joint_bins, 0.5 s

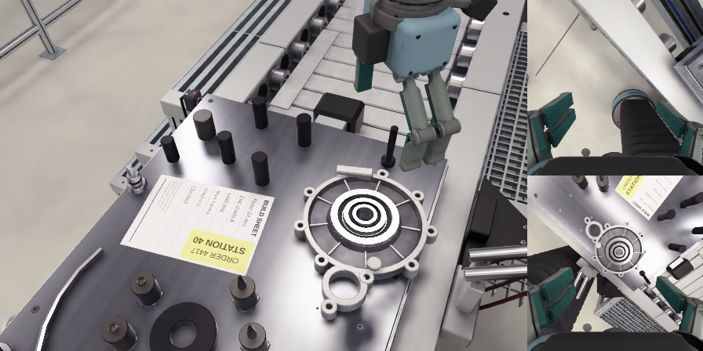R joints 13 123 122 125 -85 26, 256 -372 1129, 0 0 -100, 0 -100 0, 120. L joints 67 0 46 0 -113 0, 552 212 954, 0 0 -100, 0 -100 0, 120. Torso joints 335. Camera 478 -59 1480, -14 -63 -76, -95 31 -8

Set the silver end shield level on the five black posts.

105 101 138 96 131 117 255 129 128 126 128 129 128 255 128
